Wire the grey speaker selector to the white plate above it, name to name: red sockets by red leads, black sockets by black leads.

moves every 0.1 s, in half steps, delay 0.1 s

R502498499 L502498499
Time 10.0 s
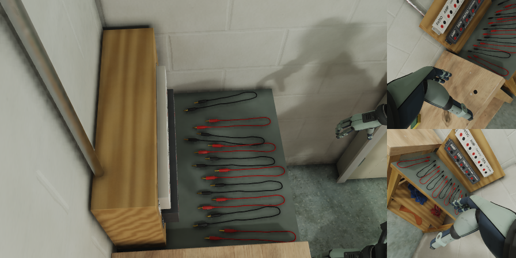C560 R628787409500600500401500511081t513490603i518589604m503590605r489590602e681699363 L590772306500600500600499490080t513510603i518411604m503411605r489410602e673698269

B502499501
B508496502
B517491505
B525487508
B533483510
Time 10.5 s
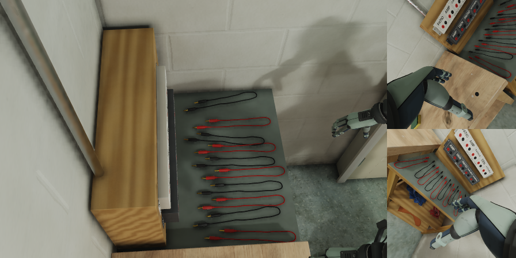C560 R623787411500600500401500510081t513490603i518589604m503590605r489590602e677699365 L586772307500600500600500491080t513510603i518411604m503411605r489410602e669698271

B539479511
B544477513
B549475514
B552474515
L501500497 B554473516
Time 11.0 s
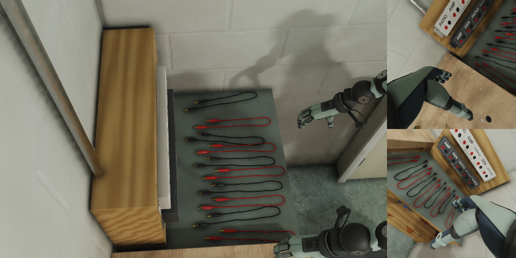C560 R595787420500600500400500505081t513490603i518589604m503590605r489590602e653699376 L563772315500600500600500496080t513510603i518411604m503411605r489410602e650698282

B554472517
B553472516
B551474515
B548476514
B544477513
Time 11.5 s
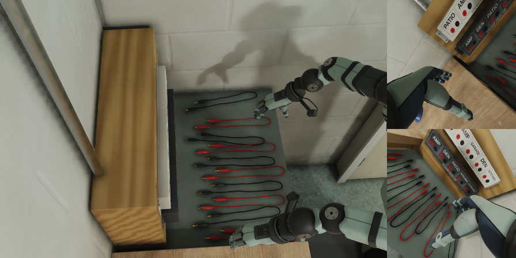C560 R560788430501600500400501499081t513490603i518589604m503590605r489590602e621699389 L534772322501600499600499502080t513510603i518411604m503411605r489410602e624698295

B538480512
B531484510
B524487507
B517491505
B508496502
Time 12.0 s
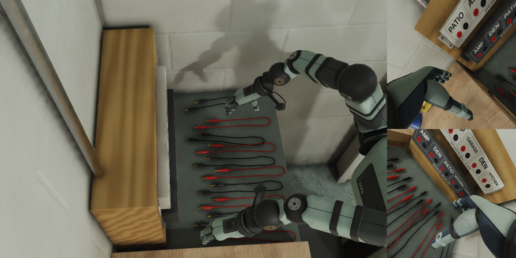C560 R538788434501600500400501495081t513490603i518589604m503590605r489590602e599699396 L517773326501600500600499506080t513510603i518411604m503411605r489410602e607698302

hold
hold
hold
hold
hold
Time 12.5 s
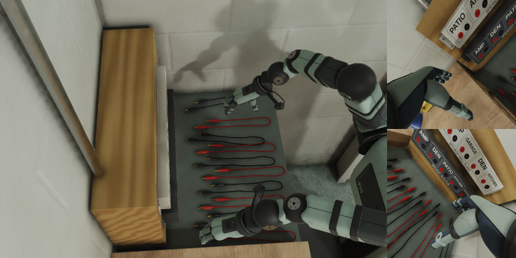C560 R538787434500600500400500495081t513490603i518589604m503590605r489590602e597699397 L517772326500600500600500506080t513510603i518411604m503411605r489410602e605698303

hold
L504498499
hold
hold
hold
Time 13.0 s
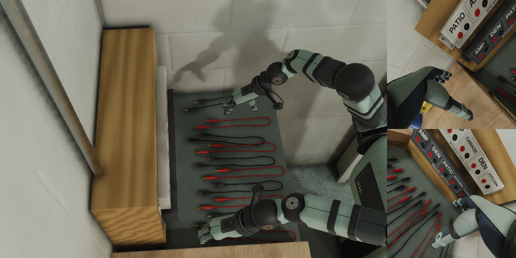C560 R538787434500600500400500495081t513490603i518589604m503590605r489590602e597699397 L516772326501600500600499506080t513510603i518411604m503411605r489410602e604698303

R502494499 L502494499
R502480499e498484501 L502482499e496484501
R502464499e496466501 L502464499e496466501
R502452499e498458501 L503452497e496458501
R503448497e501458498 L503448497e500460500
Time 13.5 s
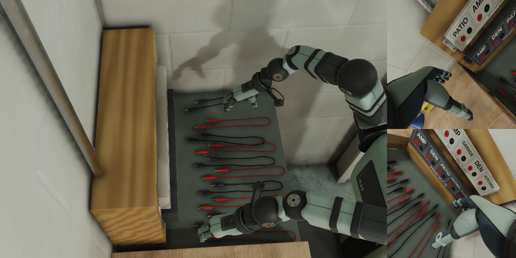C560 R537782434500600500400500495081t513490603i518589604m503590605r489590602e597695397 L516767326501600500600499506080t513510603i518411604m503411605r489410602e605694303

R503452497e501460498 L502452499e498462501
R502460499e496462501 L502460499e496464501
R502466499e492464502 L502466499e494464500
R502478499e488470503 L502478499e492470500
hold
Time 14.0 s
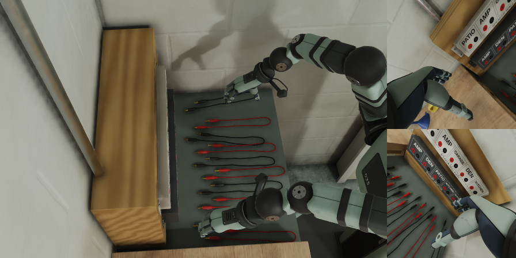C560 R538770434500600500400500495081t513490603i518589604m503590605r489590602e598684397 L516755326501600500600499506080t513510603i518411604m503411605r489410602e605683303

hold
hold
hold
hold
hold
Ri498500500m500490501r500495501
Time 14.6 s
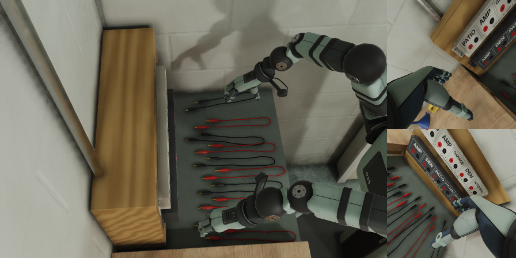C560 R538770434500600500400500495081t513490603i518589604m503590605r489590602e597682397 L516755326501600500600499506080t513510603i518411604m503411605r489410602e604681303

Ri497500500m500463490r500472498
Ri496500500m501451469r501448478
Ri497500500m502463462r502454460
Rm501483471r501475458
Rm501496487
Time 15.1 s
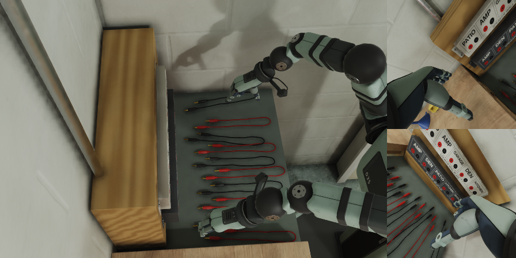C560 R538770434500600500400500495062t513490603i514589604m505539573r491536573e597682397 L516755326501600500600499506080t513510603i518411604m503411605r489410602e604681303

Rm500498494
Rm500500496r500500496
R499504490502494499500t500503501i500497501 L500488500504498499500t500497501i500503501m500503500r500503500
R496516468504482501500t500506501i499494501 L497464505510494499500t500494501i500506501m500507500r500507500
R489528445507470502500t500508500i499491499 L494440508518488499500t500491501i500509501m500510500r500509500
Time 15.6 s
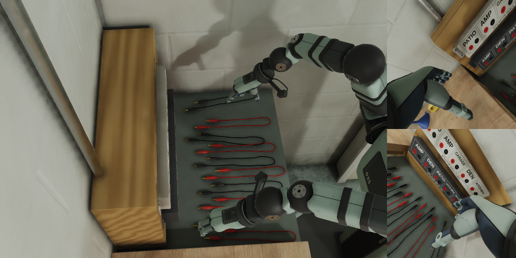C560 R537771433500600501400501491059t513491604i513587604m505537563r491534555e597682397 L516753326501600502600499508080t513509604i518413605m503412605r489412602e604681303

R487540429509462504500t500510495i500490494 L492422510525484500500t500490500i500510500m500510500r500510500
R486546417512456505500t500511490i500490490 L491410513529484499500t500489500i500510500m500511500r500511500
R485548413512452505500t500511487i500491488e476520488 L490406515531484498500t500489500i500510500m500511500r500511500
R485550413512450507500t500510490i500491492e478514504 L490406515531482498500t500489500i500511500m500511500r500511500
R484550415511450510500t500510495i501491496e475518507 L490406517531482498500t500489500i500511500m500511500r500511500
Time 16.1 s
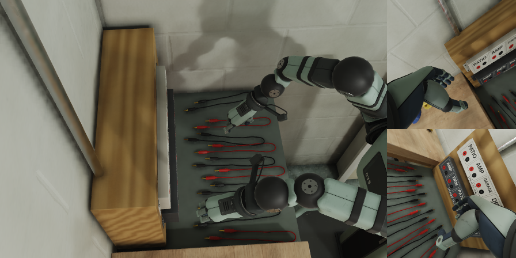C560 R532784412495599510412500453033t513508594i513570593m505537563r491534555e591687392 L513730331500596527597494522051t513493605i518429606m503429605r490428602e606680299

R484550415508450508500t501510498i501490499e469524506 L491406519531482498500t500489500i500511500m500511500r500511500
R486550415506452509500t501511500e466528505 L490408517529482499500t500490500i500511500m500511500r500511500
R486548415507452511500t501508500i500495500e462534496 L492414517527484499500t500490500i500511500m500511500r500511500
R486550415507450512500t500503500i500498500e459538503 L493424514526486497500t500490500i500506500m500505500r500505500
R486550415506450513500t500503498i502490496m500500498r500500499e459544501 L495436512522488498500t500496500i500506500m500505500r500505500
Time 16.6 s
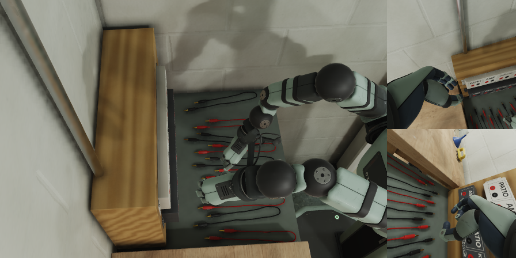C560 R527798388480597513444499417013t514522591i514558591m505537563r491534555e583693392 L509705337495585552592484535019t513477605i518446606m503446605r490445602e604681300

R484550417504452514500t499494500i500498500m501500500r500499500 L496450509516490500500t500496500m500503500r500503500
R484550417503452512500t500498500i500500501e460556490 L500464506510492499500t500496499i500504499m500502499r500503500
R486550417501450512500t501501500i500501501m500500501r500500501e459558501 Lt501486495i500508497m500505498
R485548419500452515500t502512496i502489495m500500498r500501499e462564496 L502496501t500499500i500499500m500501500
R485550419500452515500t501500500i500501500m499500500r500501500 Li500497501
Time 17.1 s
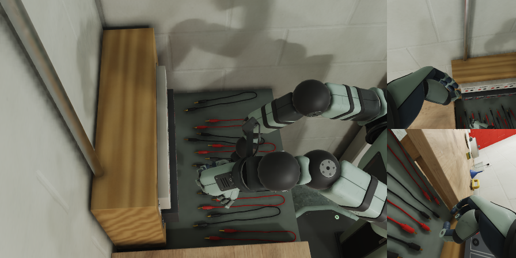C560 R521813364465594502488498401011t514522590i515555591m505537562r491534555e572707391 L508695339492579560590479539001t513466603i518454604m503451604r490449602e601682303

R485550419499452513500t500499501 Li500496501
R486550423497454511500i499506503m500500501r500500501
R487550437495460514500e470584506
R493552456492472517500e477576514
R496548478490484517500e483568513
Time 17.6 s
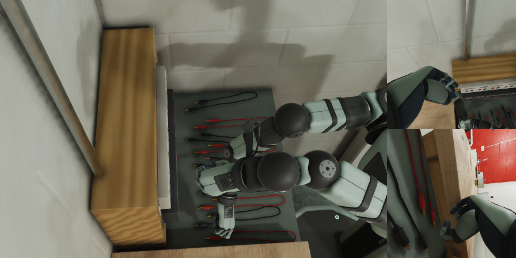C560 R517827344456588483530497405010t515523591i515556592m505537562r491534556e564728388 L507695339492579560590479539008t513471605i518450605m503450605r490449602e601683304

R500538492491490515500
R502526499494494510500
hold
R502502501498500501500 L504500499
hold
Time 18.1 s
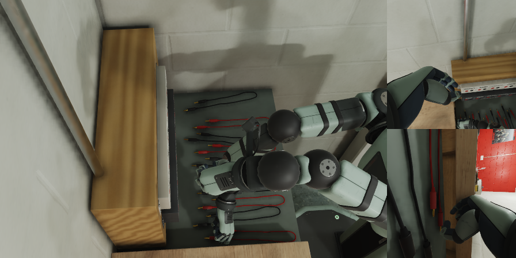C560 R516835342450583475538495407010t514523591i515556592m505537562r491534556e561739390 L508695339492579560590479539008t513471605i518450605m503450605r490449602e601682303

hold
hold
hold
R504494501 L506498500
hold
R504498499
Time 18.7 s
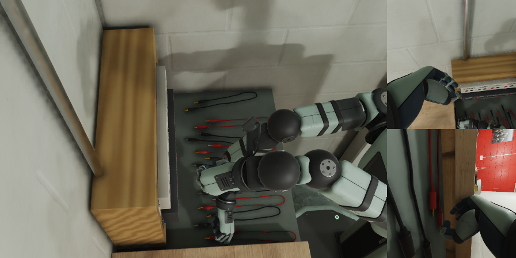C560 R516834342450583475537495407010t514523591i515556592m505537562r491534556e561739390 L508695339492580560590479539008t513471605i518450605m503450605r490449602e601682303

hold
hold
hold
R502502499
R500506500
R500508500
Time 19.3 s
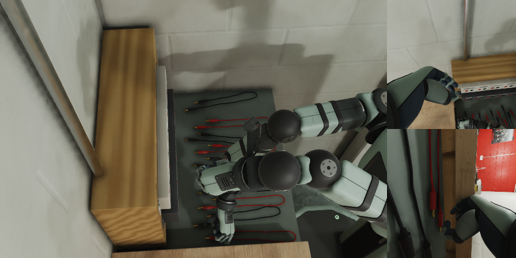C560 R516835341450583475537495407010t514523591i515556592m505537562r491534556e561739390 L508695339492579560590479539008t513471605i518450605m503450605r490449602e601682303

R500510500
R499510498
R499510498
R499508498501500502500
R500508500
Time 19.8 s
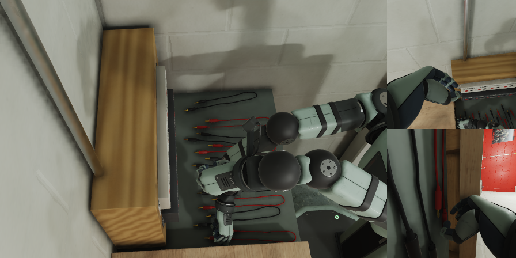C560 R515838341450583475537495407010t514523591i515556592m505537562r491534556e561743390 L508695339492579560590479539008t513471605i518450605m503450605r490449602e601682303

R500510500
R501510502
R502508501
R504510499
R502510499
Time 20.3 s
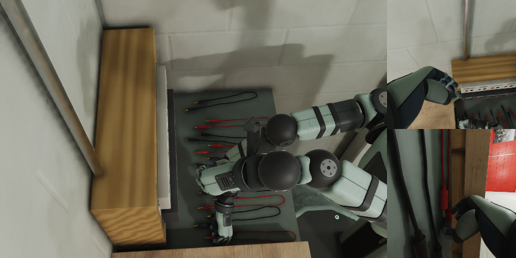C560 R515841341450583475538495407010t514523591i515556592m505537562r491534556e561746391 L508695339492579560590479539008t513471605i518450605m503450605r490449602e601682303

R502498501
hold
hold
hold
hold
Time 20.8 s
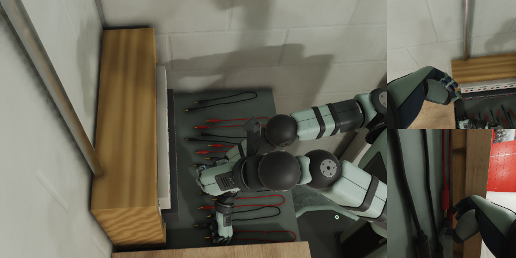C560 R515842341450583475537495407010t514523590i515556592m505537562r491534556e561746391 L508695339492579560590479539008t513471605i518450605m503450605r490449602e601682303

hold
R502498499t501501501i500499500
Rt500504500i500495500
R502500499t500505500
Ri501495500
Ri501495500
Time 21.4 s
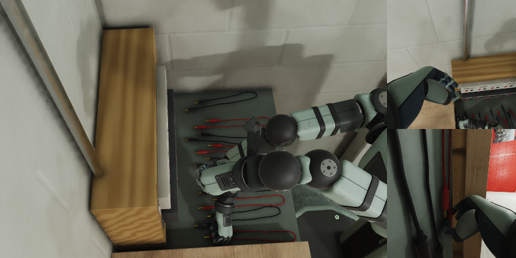C560 R515842341450583475538495407006t514526590i515552592m505537562r491534556e561746391 L508695339492579560590479539008t513471605i518450605m503450605r490449602e601682303

Rt500497500i500499499
R502500499t501501498i501496497m500500499r500500499
Rt501506497i501494496m500500497r500500497
Rt501508496i501493496
Rt501505498i500496499m500500497
